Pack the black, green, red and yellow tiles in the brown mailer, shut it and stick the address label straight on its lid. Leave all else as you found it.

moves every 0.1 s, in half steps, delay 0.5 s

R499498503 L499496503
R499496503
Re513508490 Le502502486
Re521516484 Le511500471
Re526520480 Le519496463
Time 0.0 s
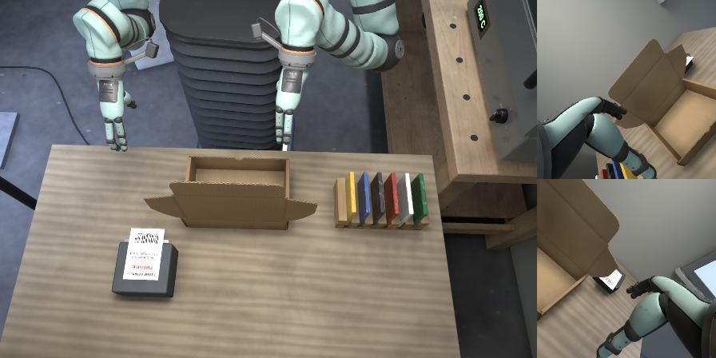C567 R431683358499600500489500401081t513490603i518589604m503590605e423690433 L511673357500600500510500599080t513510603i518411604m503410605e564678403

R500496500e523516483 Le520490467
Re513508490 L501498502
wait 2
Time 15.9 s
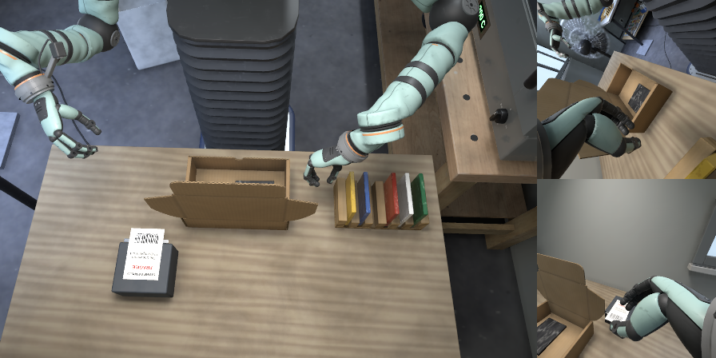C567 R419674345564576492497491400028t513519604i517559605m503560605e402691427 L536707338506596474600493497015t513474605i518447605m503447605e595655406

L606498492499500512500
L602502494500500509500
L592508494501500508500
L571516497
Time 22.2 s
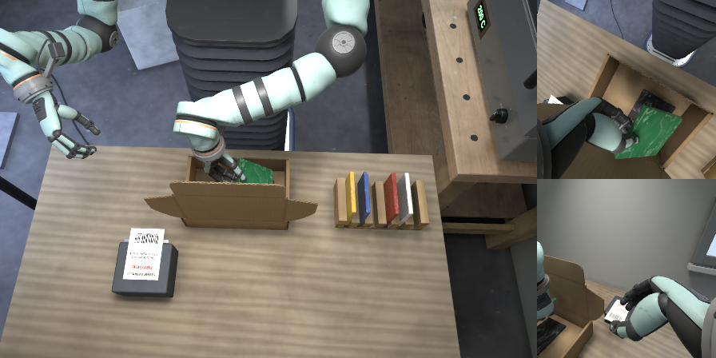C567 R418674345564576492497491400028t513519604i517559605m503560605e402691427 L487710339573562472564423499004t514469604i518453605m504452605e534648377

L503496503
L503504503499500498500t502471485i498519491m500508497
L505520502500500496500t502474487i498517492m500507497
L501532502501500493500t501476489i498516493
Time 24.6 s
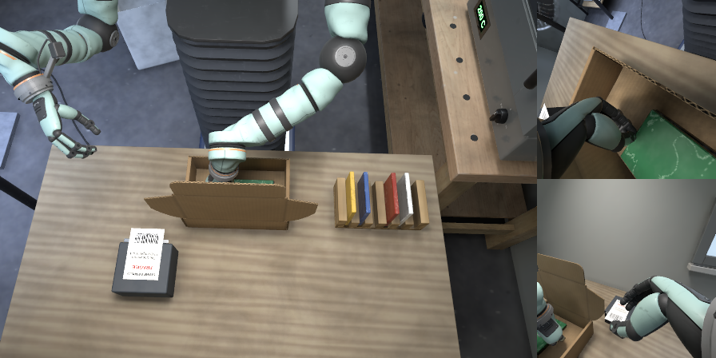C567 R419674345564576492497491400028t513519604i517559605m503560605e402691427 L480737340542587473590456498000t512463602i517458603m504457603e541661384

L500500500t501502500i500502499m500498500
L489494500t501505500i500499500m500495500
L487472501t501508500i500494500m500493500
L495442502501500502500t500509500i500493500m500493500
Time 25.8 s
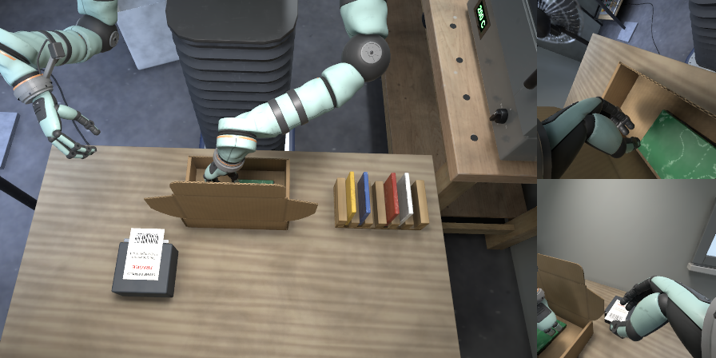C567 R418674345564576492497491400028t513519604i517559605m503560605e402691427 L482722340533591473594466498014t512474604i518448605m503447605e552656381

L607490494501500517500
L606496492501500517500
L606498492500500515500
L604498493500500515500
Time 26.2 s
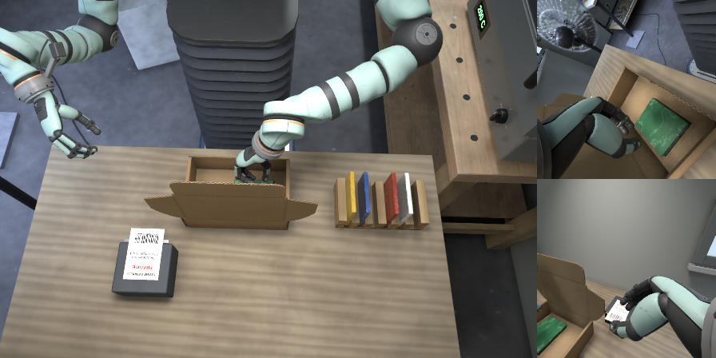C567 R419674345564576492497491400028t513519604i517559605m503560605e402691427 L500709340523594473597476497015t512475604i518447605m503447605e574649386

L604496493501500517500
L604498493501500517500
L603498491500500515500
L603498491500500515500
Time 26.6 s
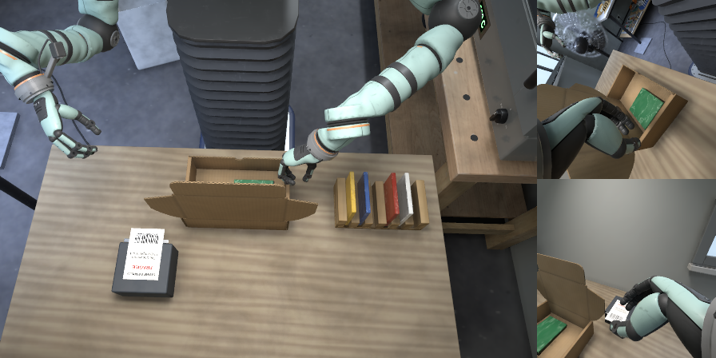C567 R419674345564576492497491400028t513519604i517559605m503560605e402691427 L523707339510596474599489497015t512475604i518447605m503447605e592647397

L601500495499500513500
L594508495500500511500
L577514496501500508500
L555518500
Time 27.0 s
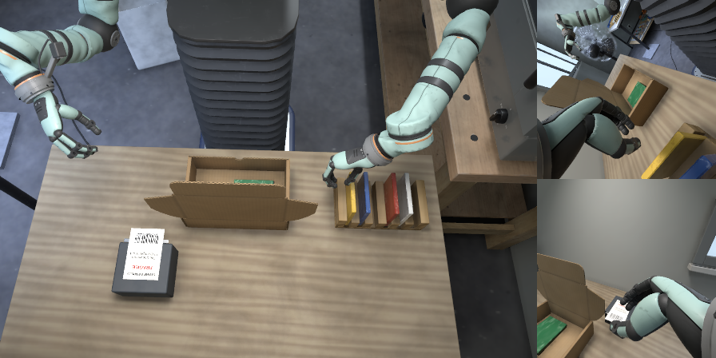C567 R419674345564576492497491400028t513519604i517559605m503560605e402691427 L546706337498597474600502497015t512475604i518447605m503447605e601646408

L531514501
hold
hold
L498496501
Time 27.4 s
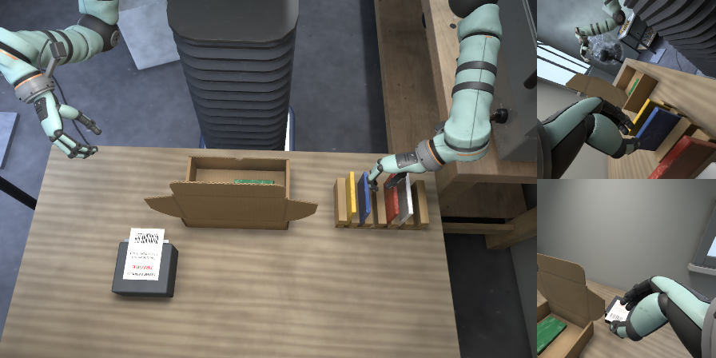C567 R419674345564576492497491400028t513519604i517559605m503560605e402691427 L568707335487596474599513497015t512475604i518447605m503447605e602649412

hold
hold
hold
hold
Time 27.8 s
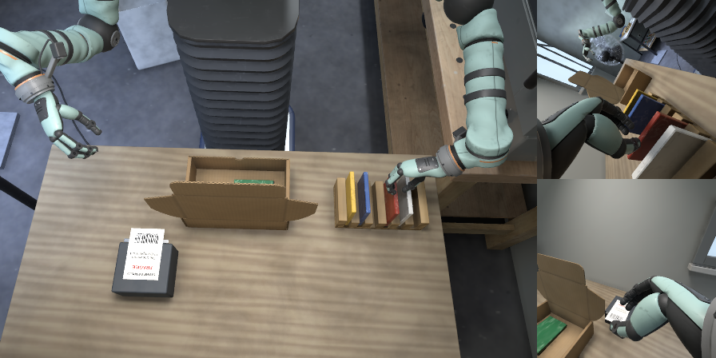C567 R419674345564576492497491400028t513519604i517559605m503560605e402691427 L576711335485596475599515497015t512475604i518447605m503447605e601651412

L495496502
hold
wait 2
L499510503
L499524503497500499500
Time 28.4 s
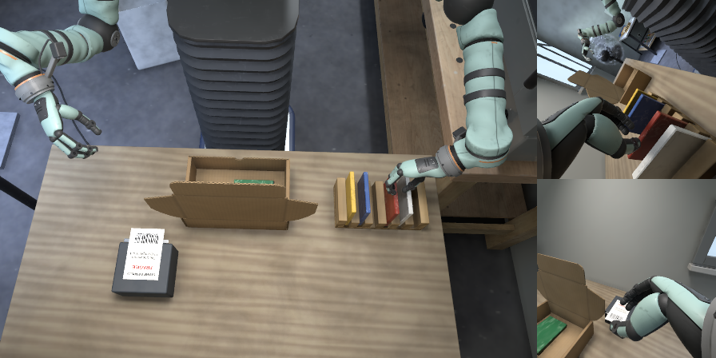C567 R419674345564576492497491400028t513519604i517559605m503560605e402691427 L576711335485596475599514497015t512475604i518447605m503447605e601650411

L498528501
L498524501
L499514503
hold
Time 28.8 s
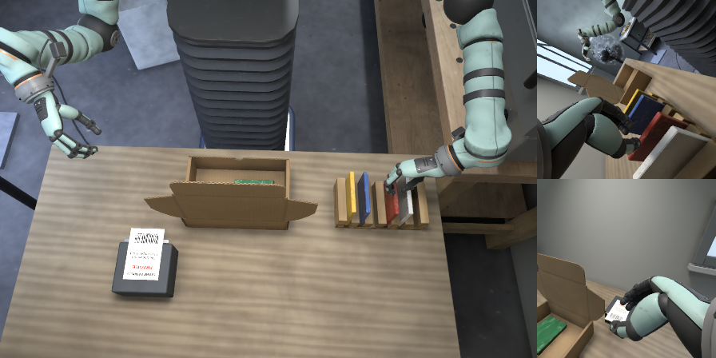C567 R419674345564576492497491400028t513519604i517559605m503560605e402691427 L576711335486596475599514497015t512475604i518447605m503447605e601650411

hold
hold
Lt500497500i500503500m500504500
hold
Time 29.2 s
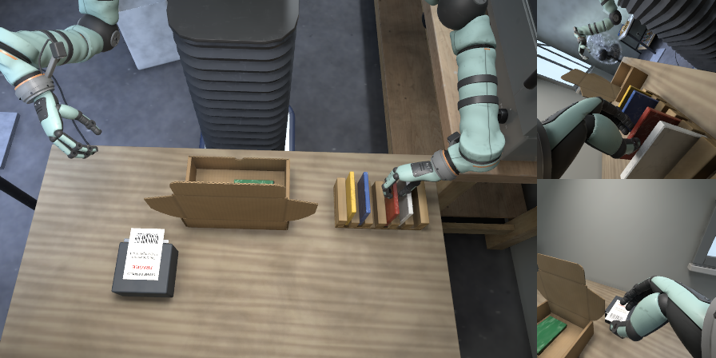C567 R419674345564576492497491400028t513519604i517559605m503560605e402691427 L576717335486595474599514497015t512475604i518447605m503447605e599654411

Li500503500m500505500
Lt500497500i500504500m500505500
Lm500500501
Lt500502501i500504501m500499500
Lt501500500i500501500m500502499
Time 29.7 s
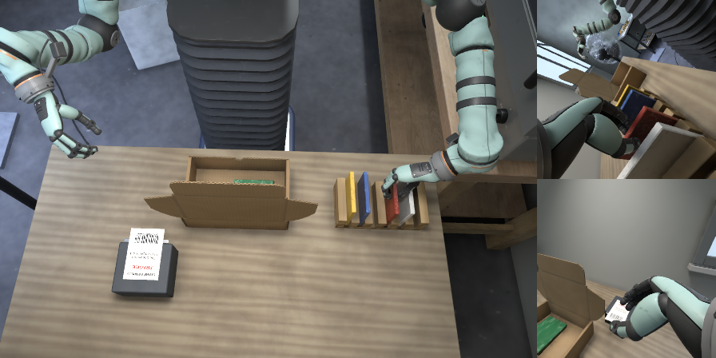C567 R419674345564576492497491400028t513519604i517559605m503560605e402691427 L576718335486596474599514497012t512474604i518448605m503449605e599654411

Lt502487495i499508496m500507497
Lt503473488i499515492m501511495
Lt505466482i499520489m501512494
L497482503t504468483
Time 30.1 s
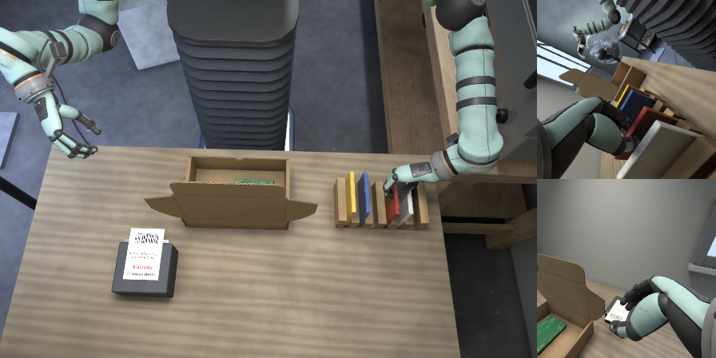C567 R419674345564576492497491400028t513519604i517559605m503560605e402691427 L576718335486596474599514497008t512472604i518452605m503451606e599654411

L497460503m500512494
L498436501i499520489
L499414503501500497500e527450506
L495402504499500494500e529440507
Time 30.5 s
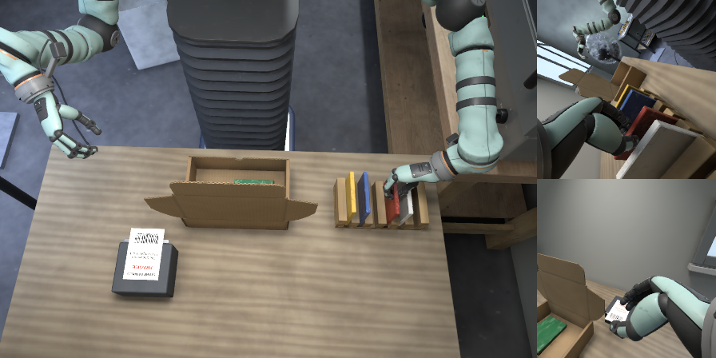C567 R419674345564576492497491400028t513519604i517559605m503560605e402691427 L576718335486596474599514497004t513470604i517453605m504453605e598654411

L494394505500500489500e526438510
L475404507501500482500e519438503
L440426507499500474500
L411454507498500470500
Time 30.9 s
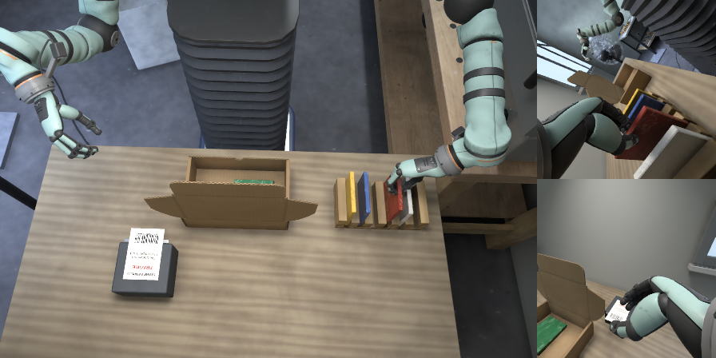C567 R419674345564576492497491400028t513519604i517559605m503560605e402691427 L576708335486596474599513497004t513470604i517453605m505453605e601651412

L396484507500500470500
L390500508500500471500
L389504506499500472500
L390508508499500472500
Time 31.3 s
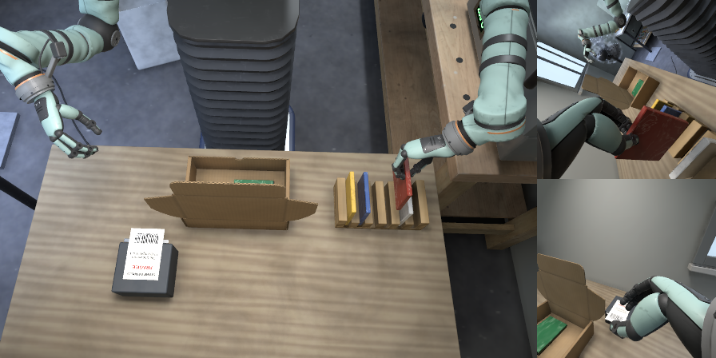C567 R419674345564576492497491400028t513519604i517559605m503560605e402691427 L572688336498597474600502497004t513470604i518454605m505453605e607637414

L390510510499500472500
L392514509499500472500
L392516509499500472500
L392518509499500474500
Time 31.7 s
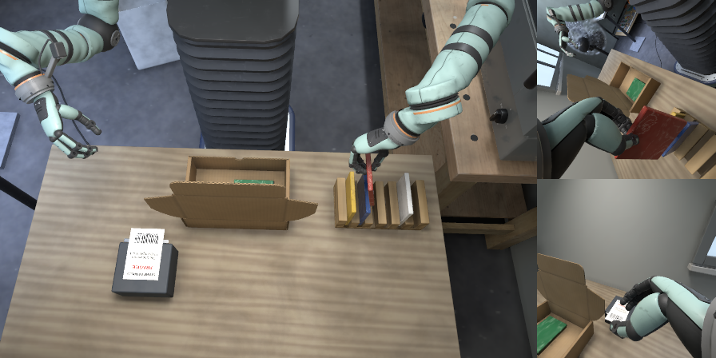C567 R419674345564576492497492400028t513519604i517559605m503560605e402691427 L550686336520594474598478497004t513470604i518454605m505453605e604632407

L393520506499500474500
L394522508499500472500
L395522510499500472500
L401528509499500474500
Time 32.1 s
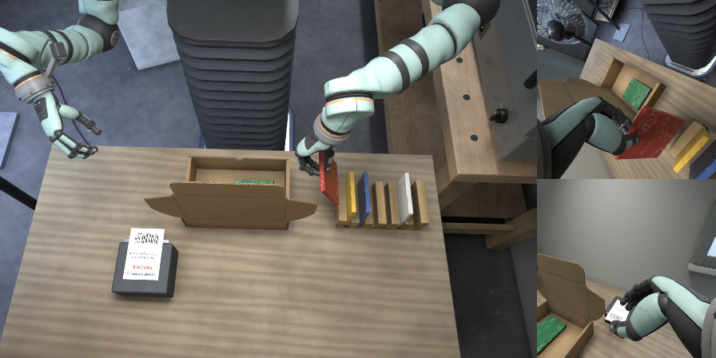C567 R419674345564576492497491400028t513519604i517559605m503560605e402691427 L527690337540587473591458497004t513470604i518454604m505453605e590634392

L411540507498502475500
L433556508498502477500
L466572507498500481500
L489572505499500487500
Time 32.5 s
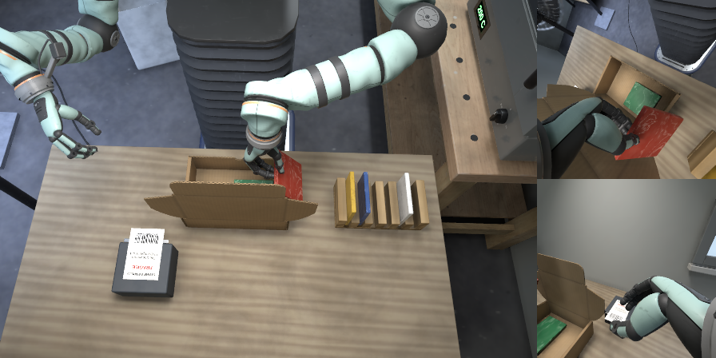C567 R419674345564576492497492400028t513519604i517559605m503560605e402691427 L504695338558577473580439498004t514470604i518454604m505453605e566635378

L502560505500500491500
L504538505499502494500
L503514503
hold
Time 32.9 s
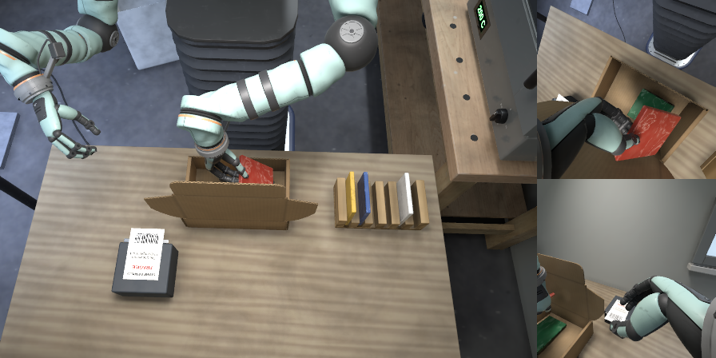C567 R418674345564576492497491400028t513519604i517559605m503560605e402691427 L487706339571564472566425498004t514470604i517454604m505454605e538639374

hold
hold
hold
hold
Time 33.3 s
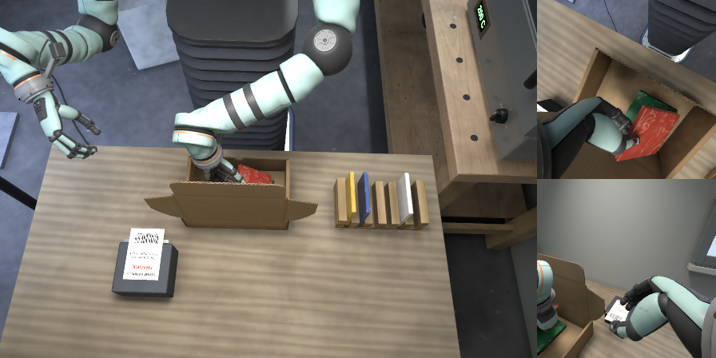C567 R419674345564576492497491400028t513519604i517559605m503560605e402691427 L487717339576559471561421498004t514470604i517454604m505454605e529647377

L506498504
hold
L503496503
hold
hold
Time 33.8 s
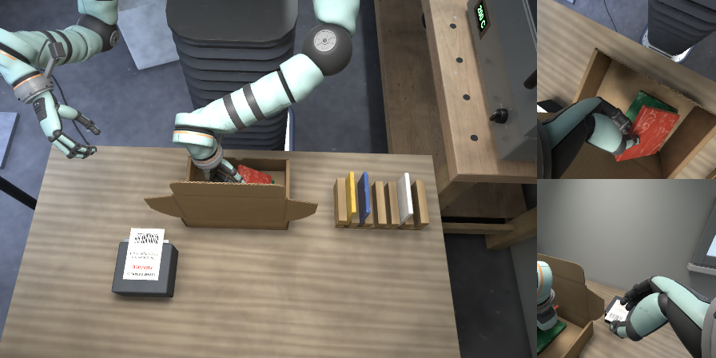C567 R418674345564576492497491400028t513519604i517559605m503560605e402691427 L487717339575559471561421498004t514470604i517454604m505454605e529647377

L501510502501498497500t501470484i499517491m499510495
L499528503501498493500t500473487i499515493m499508496
L492536501500498489500t500476489i499513494m499507497
L481536502499500487500t500478490i499512495m500506497
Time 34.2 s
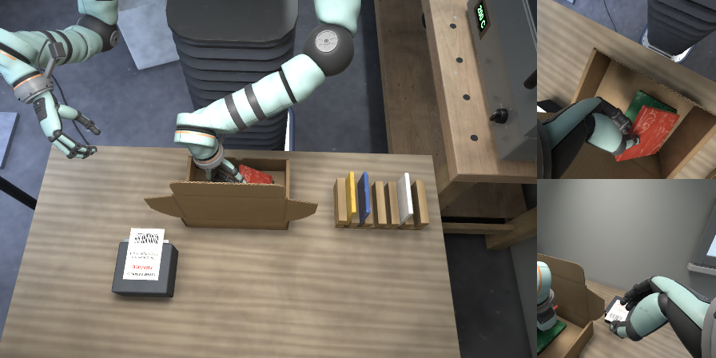C567 R419674345564576492497491400028t513519604i517559605m503560605e402691427 L487718340575559471561421498004t514470604i517454604m505454605e530647377

L477534503500500489500t500479491i499511495
L480532505499500494500t500480492
L486524504499502503500t501482493
L490516502499502512500t501483493i499511495
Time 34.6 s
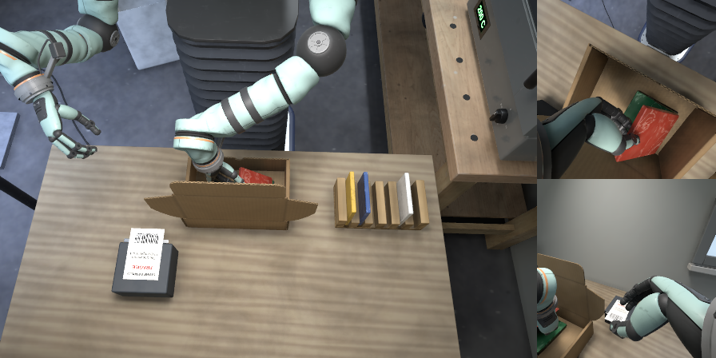C567 R419674345564576492497491400028t513519604i517559605m503560605e402691427 L487722339578557473559419498004t514470604i518454604m503454605e527649379

L495512502499500522500
L497508503499500533500
L499504503501500537500t502485494m502510495
L499504503502500534500t503486495m502512494
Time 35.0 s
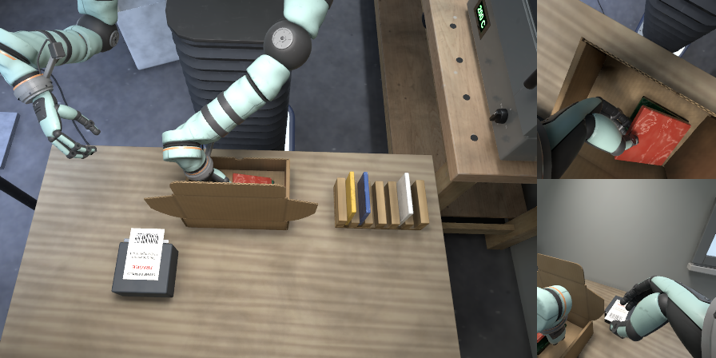C567 R418674345564576492497491400028t513519604i517559605m503560605e402691427 L482730340581552473553415498004t512469604i518452605m502452606e512654386

L501504502502500534500t504487496
L501504502501500537500i499513495
L503502503502500539500
L507498501503500536500t506483494i499514494e563508498
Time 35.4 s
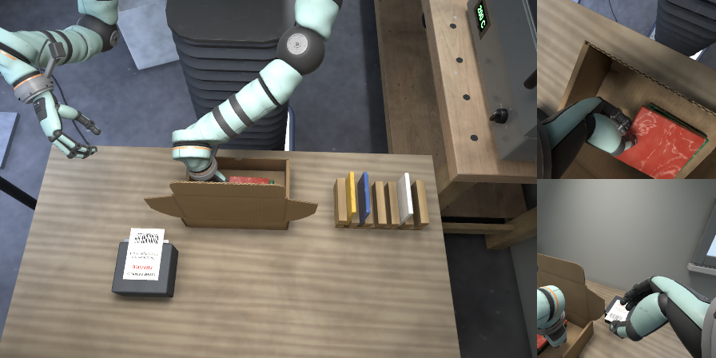C567 R419674345564576492497491400028t513519604i517559605m503560605e402691427 L481733340570565472568426498005t510468603i518451605m502449607e519656384

L509496500501500528500t503490496i500507498m500503499
L507498501500500520500t503491496i500506498m500502500
L503498501500500511500t501503503i500494502m500500502
Lm500501502
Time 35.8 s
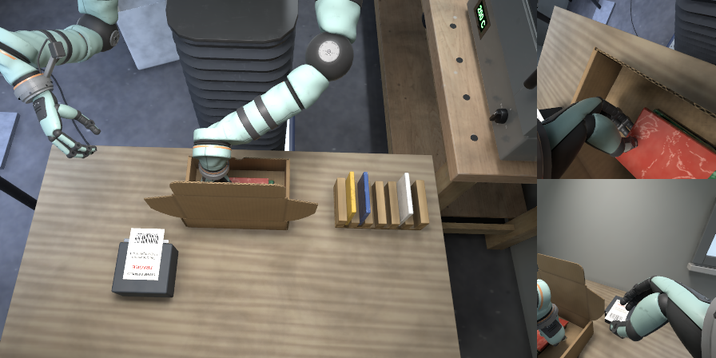C567 R418674345564576492497491400028t513519604i517559605m503560605e402691427 L479735340552581473584445498000t511466603i517455604m504455604e532657382

Lt501501502
Li500500501m500500499
L503500501t501497499i500504499m500501499
L495496502t501500499i500502499m500499499
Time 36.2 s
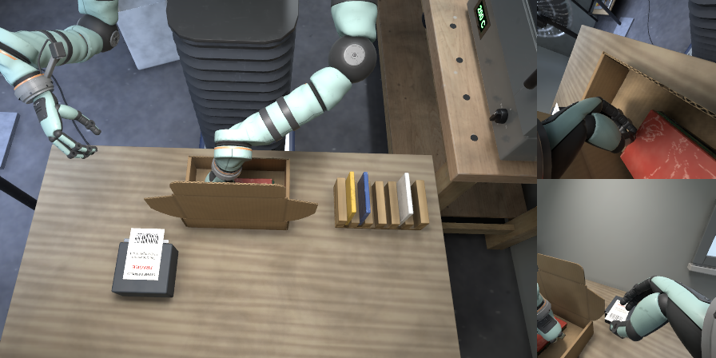C567 R419674345564576492497491400028t513519604i517559605m503560605e402691427 L480735340536589473592462498000t512463602i518457604m504457604e543658382

L486486502t501506500i500497500m500494500
L488460503t500510501i500493501m500491501
L503434503501500502500t500509501m500491501
L532424503501500506500m500494500
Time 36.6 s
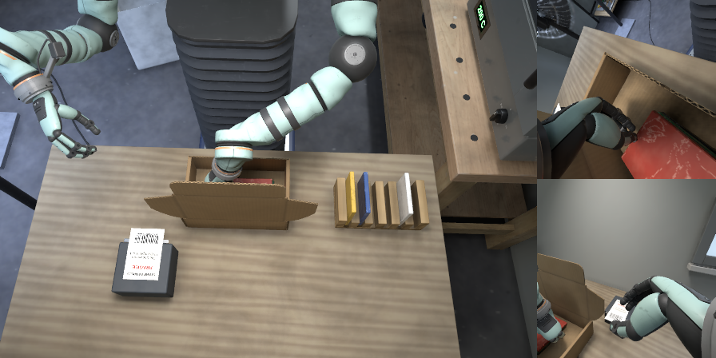C567 R418674345564576492497491400028t513519604i517559605m503560605e402691427 L479735340536590474593463498000t512465604i517452605m504457605e544659382

L559424504500500509500
L577430505501500513500
L587438503502500514500
L594450500501500517500
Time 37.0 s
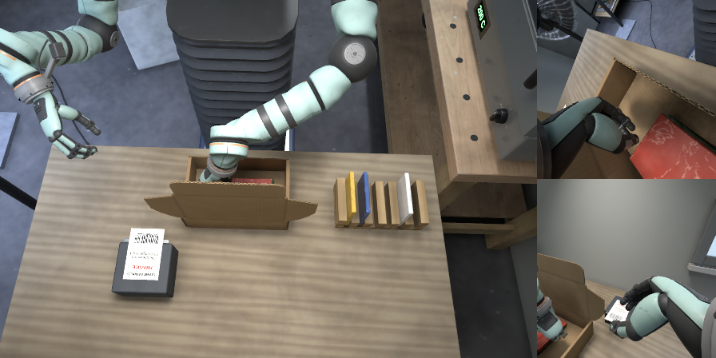C567 R419674345564576492497491400028t513519604i517559605m503560605e402691427 L477729340535590474593463498008t513471604i517450605m504451605e543657381

L598462498502500519500
L602476494503500521500
L605488490502500523500
L605494490501500526500
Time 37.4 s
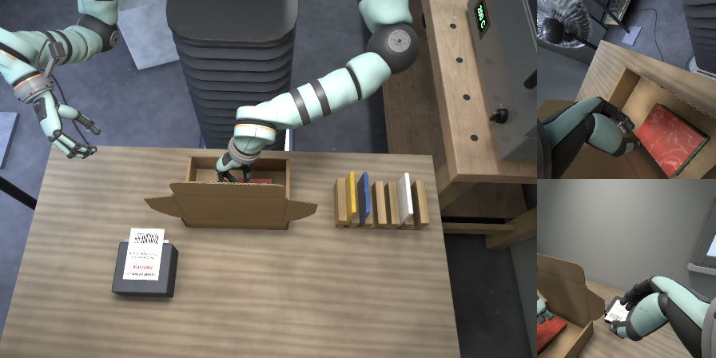C567 R419674345564576492497491400028t513519604i517559605m503560605e402691427 L490713340528592473595470498014t513474605i517447606m504447605e560649380

L605496490501500526500
L605498490502500523500
L603500489502500523500
L597506492500500520500
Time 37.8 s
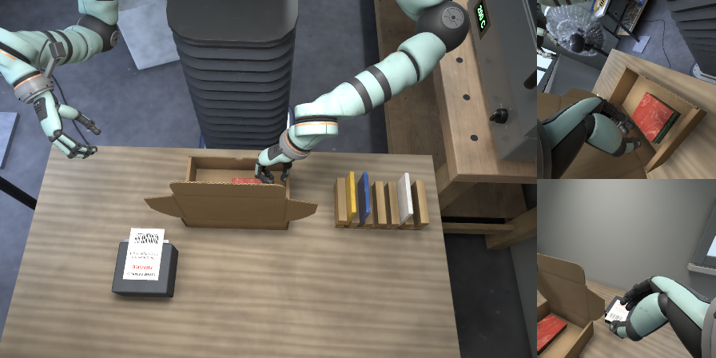C567 R419674345564576492497491400028t513519604i517559605m503560605e402691427 L511707339514596474599485497014t513474605i517447606m504447605e582645389

L587512494500500515500
L566516497
L544516500
L521508502
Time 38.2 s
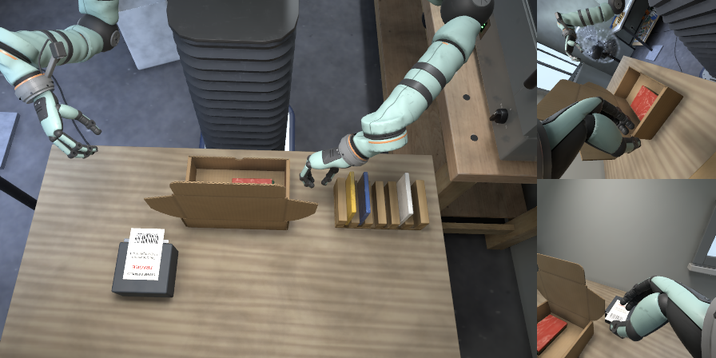C567 R419674345564576492497491400028t513519604i517559605m503560605e402691427 L533706337495597475600504497014t513474605i517447606m504447605e596646402

hold
hold
hold
hold
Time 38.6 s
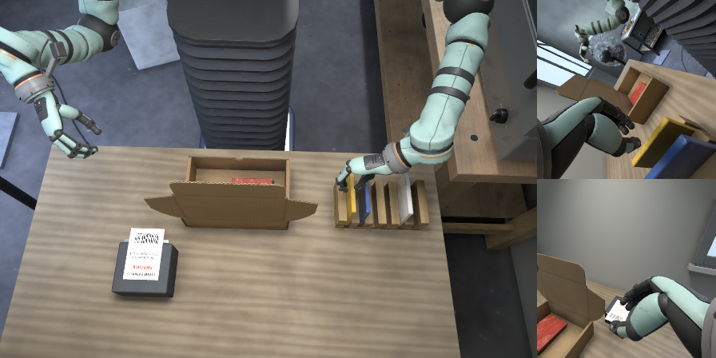C567 R419674345564576492497491400028t513519604i517559605m503560605e402691427 L550710336486596475599514497014t513474605i517447606m504447605e600649409

hold
L496498502
hold
L496496502
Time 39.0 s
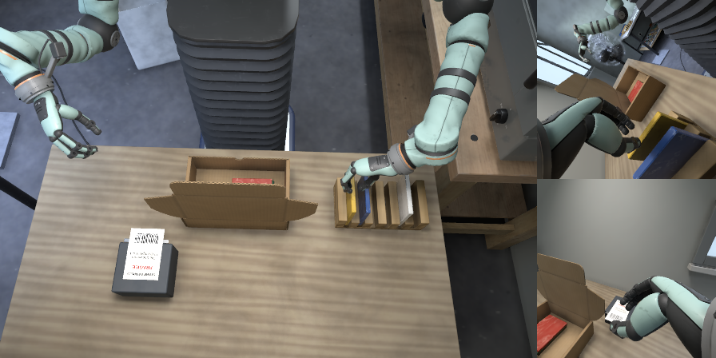C567 R419674345564576492497491400028t513519604i517559605m503560605e402691427 L552710336486596475599514497014t513474605i517447606m504447605e600650410

hold
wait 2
L499512503498500501500
L501526502496500502500
L499530503e490516498
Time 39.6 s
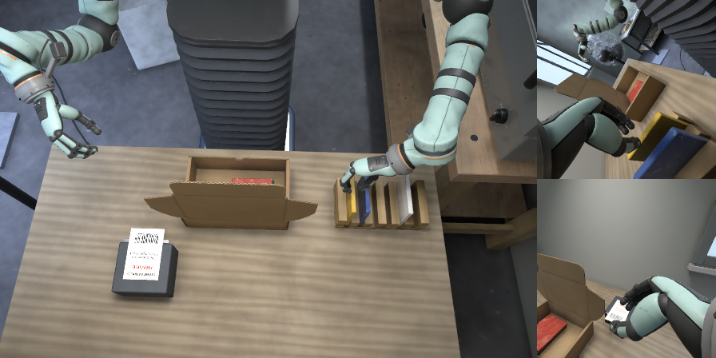C567 R419674345564576492497491400028t513519604i517559605m503560605e402691427 L551711336486596475599513497014t513474605i517447606m504447605e600650410

L499526503
L499514503500500500500
hold
hold
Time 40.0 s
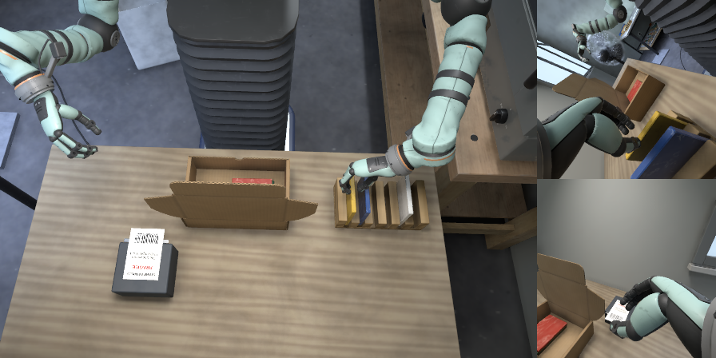C567 R419674345564576492497491400028t513519604i517559605m503560605e402691427 L552713336486596475599514497014t513474605i517447606m504447605e600651410

hold
Lt500494500i500506500m500505500
hold
Li500506500
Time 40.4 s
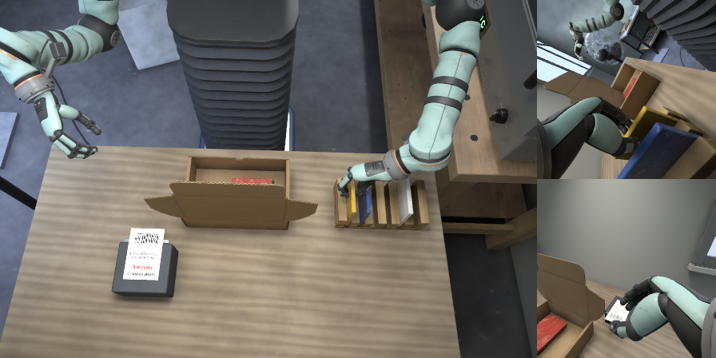C567 R419674345564576492497491400028t513519604i517559605m503560605e402691427 L552718336485595474599515497014t513474605i517447606m504447605e598654410

Lt500499500i500502499m500503500
Lt501486495i500510496m500504498
Lt503473488i499518492m500508496
Lt505465480i498523488m500511494
hold
L498484501i499524487m501511494
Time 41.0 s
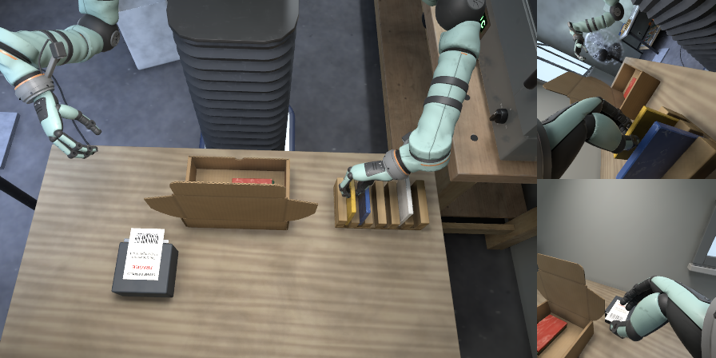C567 R419674345564576492497491400028t513519604i517559605m503560605e402691427 L552718336485595474599514497007t513471605i518451606m504450605e598654410

L499462503
L499438503m502512494
L499420503499500498500
L493410503500500491500
L483408506500500480500
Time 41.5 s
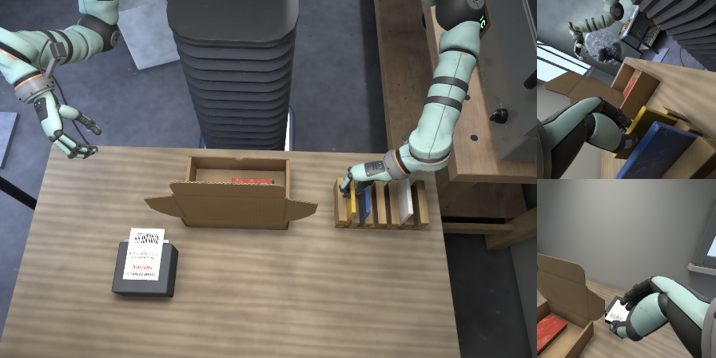C567 R419674345564576492497491400028t513519604i517559605m503560605e402691427 L552718336485596474599514497004t512468604i518453605m502451605e598654410

L459426507499500472500
L429464508499500468500e483454457
L411492507500500465500
L402502506500500465500
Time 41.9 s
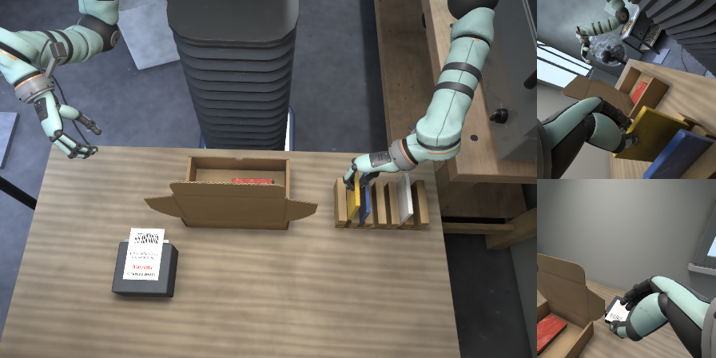C567 R419674345564576492497491400028t513519604i517559605m503560605e402691427 L552704336487596474599513497004t513468604i518453605m504451605e602648410

L400506507498500466500
L401508509498500466500
L401506509500500465500
L401506509500500465500
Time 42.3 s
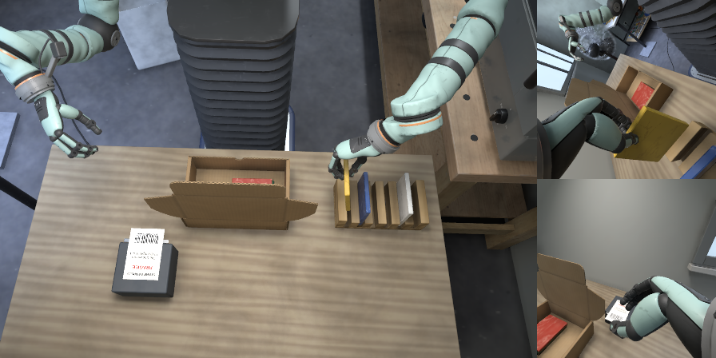C567 R419674345564576492497491400028t513519604i517559605m503560605e402691427 L541693337508596473600491497004t513468604i518453605m504451605e602635405

L400508507498500466500
L400510507498500466500
L403512508498500466500
L409520508498500466500
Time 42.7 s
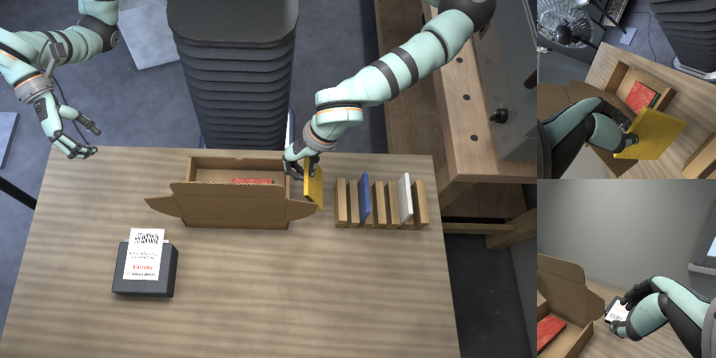C567 R419674345564576492497491400028t513519604i517559605m503560605e402691427 L521696337534590473593464497004t513468604i518453605m504451605e588634390

L427536508497500469500
L456560509498500475500
L481566506498500481500
L495556504500500489500
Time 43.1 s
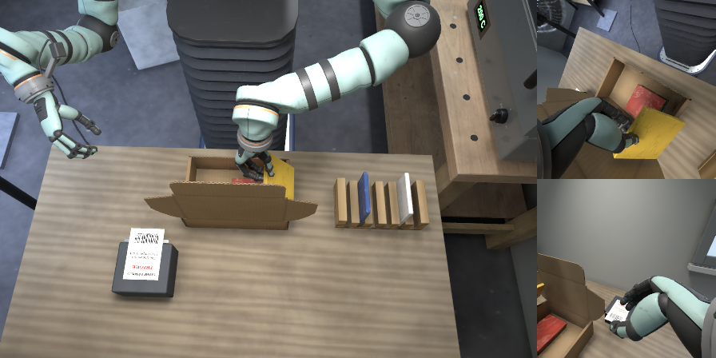C567 R419674345564576492497491400028t513519604i517559605m503560605e402691427 L500698338556578472581441497004t513468604i518453605m504452605e562632376

L502536504499500494500
L502514505
hold
hold
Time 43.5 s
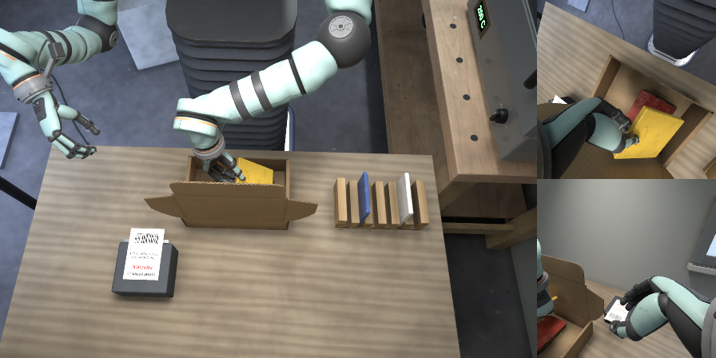C567 R418674345564576492497491400028t513519604i517559605m503560605e402691427 L486708339572563472565424498004t513469604i518453605m504452605e535636373

hold
hold
hold
L505496502
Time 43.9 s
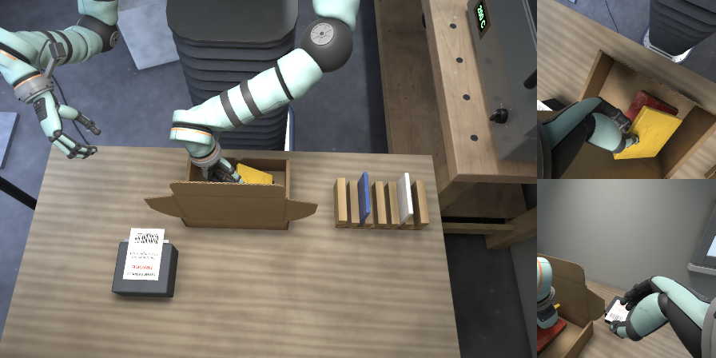C567 R419674345564576492497491400028t513519604i517559605m503560605e402691427 L486715339575559471562421499004t513469604i517453605m504452605e528642376

hold
hold
hold
L503512503500500496500t503471485i499521490m500509496
L501528502501500493500t503474487i499519491m500508496
